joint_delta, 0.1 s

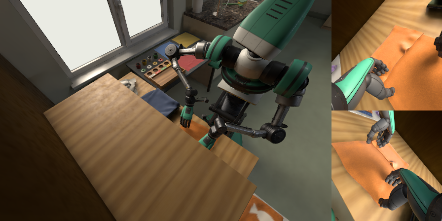R joints 66 73 -90 134 29 -51 58, 389 -160 27, -1 1 -100, 92 38 -1, 52, tips 15 13 124, 21 80 125, 4 80 125, -12 81 122, -27 83 109. L joints 40 17 -46 104 21 -92 37, 478 15 41, -21 4 -98, -95 22 21, 52, tips 15 -14 124, 21 -80 125, 4 -81 125, -12 -81 121, -28 -83 109. Torso joints 226. Base. Camera 879 112 949, -41 -41 -81, -65 76 -6

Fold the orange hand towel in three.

R498499499498498501501501t500500500i500500500m500500500r500500500l500500500 L499500499499499502500501t500500500i500500500r500500500l500500500
